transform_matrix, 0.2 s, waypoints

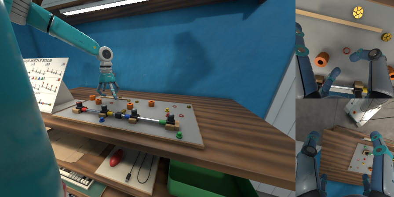R 418 -21 360, 0 0 -100, 0 100 0, 126, tips 0 -73 123, 72 0 123, 0 72 123, -72 0 123. L 345 608 62, 0 1 -100, 100 -6 0, 30, tips 0 22 111, 96 0 108, 0 -22 111, -95 0 110. Base. Head 47 19. Camera 141 68 229, 64 69 -33, 73 -68 0
right matrix: -1.000 -0.001 -0.002 0.418 -0.001 1.000 0.001 -0.021 0.002 0.001 -1.000 0.360; gripper: 0.126; thumb: 0.000 -0.073 0.123; index: 0.072 0.000 0.123; middle: 0.000 0.072 0.123; ring: -0.072 0.000 0.123
left matrix: 0.056 0.998 -0.004 0.345 0.998 -0.056 0.006 0.608 0.005 -0.005 -1.000 0.062; gripper: 0.030; thumb: 0.000 0.022 0.111; index: 0.096 0.000 0.108; middle: 0.000 -0.022 0.111; ring: -0.095 0.000 0.110
base: 0.000 0.000 0.000
head: 0.820 0.331

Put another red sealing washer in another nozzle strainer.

right matrix: -1.000 -0.001 -0.001 0.417 -0.001 1.000 0.001 -0.021 0.001 0.001 -1.000 0.360
left matrix: 0.046 0.999 -0.001 0.349 0.999 -0.046 0.010 0.608 0.010 -0.002 -1.000 0.055; gripper: 0.031; thumb: 0.000 0.021 0.111; index: 0.097 0.000 0.108; ring: -0.097 0.000 0.108
base: -0.001 0.000 0.001
head: 0.816 0.333
